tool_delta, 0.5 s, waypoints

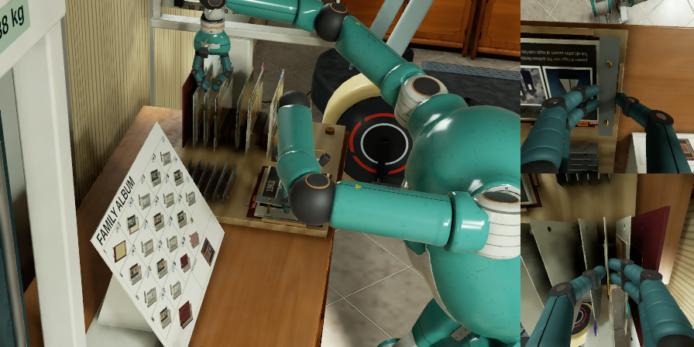R -76 935 1912, 0 100 0, -98 0 17, 2, tips 0 -10 145, 12 9 147, -12 9 146. L 115 1039 1556, 2 100 1, -18 1 -98, 20, tips 0 19 145, 12 -19 146, -12 -18 146. Base. Camera 1104, 3 53 85, 100 -5 0

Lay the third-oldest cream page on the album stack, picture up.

R500500503501500500498t500523487i500481491m500483492 L499500502500500500485t500496498i500504499m500503499
